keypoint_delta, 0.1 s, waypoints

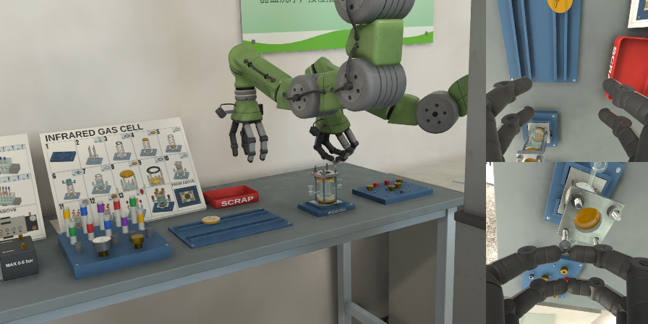R 255 323 1451, 19 96 20, -72 0 69, 6, tips 19 -12 131, 18 10 131, -18 7 130, -18 -7 129. L 0 288 1420, 0 100 0, -45 0 89, 74, tips 19 45 146, 18 -45 147, -18 -45 146, -18 45 146. Base. Camera 467, -1 21 98, 100 5 0

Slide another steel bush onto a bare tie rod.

R502510501495500504504500495t499504498i499496498m500499499r500501499 L500500501498501502504499495t500500500i500500500m500500500r500501500 B500500500
